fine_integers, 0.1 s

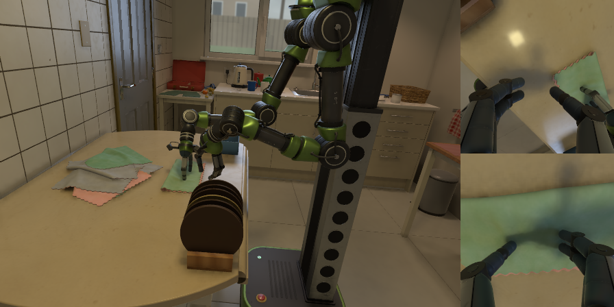R 535 -5 796, 0 -1 -100, 4 -100 1, 67, tips 0 -42 145, 12 42 147, -12 42 147. L 418 189 900, 10 -8 -99, 81 -57 13, 40, tips 0 29 146, 12 -28 146, -12 -28 146. Base. Camera 305 1119 1342, 3 -93 -36, -100 -6 6
53505,-534,79595,31333,633,24,6686,0,-4223,14516,1152,4181,14680,-1152,4166,14650,41835,18856,90040,26785,13903,824,3956,0,2872,14555,1151,-2796,14628,-1151,-2791,14617,0,0,0

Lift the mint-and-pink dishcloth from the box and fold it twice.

53493,-528,79517,31349,637,18,5836,0,-3731,14515,1152,3704,14681,-1151,3671,14650,41846,18856,90040,26784,13902,821,3964,0,2887,14556,1151,-2804,14623,-1152,-2809,14613,4,0,0
